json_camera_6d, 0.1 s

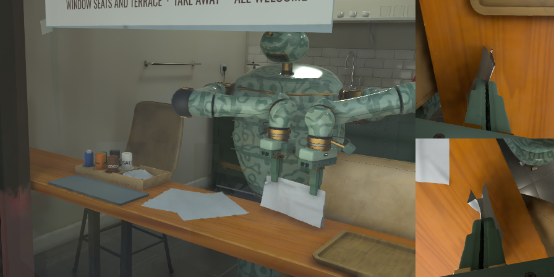R 205 118 1332, -4 98 19, 76 -10 64, 2. L 297 144 1228, -4 98 19, -77 9 -63, 2. Base. Camera 474, 4 -98 -19
{"right": {"position": [0.205, 0.118, 1.332], "rotation": [-0.648, -0.167, 0.743, 0.761, -0.096, 0.642], "gripper": 0.002}, "left": {"position": [0.297, 0.144, 1.228], "rotation": [0.640, 0.175, -0.748, -0.767, 0.091, -0.635], "gripper": 0.002}, "base": [0.000, 0.000, 0.000]}

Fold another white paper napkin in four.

{"right": {"position": [0.198, 0.128, 1.329], "rotation": [-0.647, -0.168, 0.743, 0.761, -0.097, 0.641], "gripper": 0.000}, "left": {"position": [0.290, 0.153, 1.224], "rotation": [0.640, 0.175, -0.748, -0.767, 0.092, -0.635], "gripper": 0.000}, "base": [0.000, 0.000, 0.000]}
